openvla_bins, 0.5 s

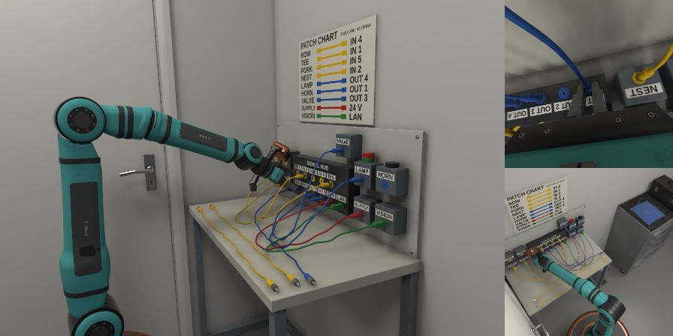R 153 73 1332, 76 51 41, -38 -15 91, 12. Camera 406, -3 -98 -18

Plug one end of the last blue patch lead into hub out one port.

128 128 128 128 128 128 0
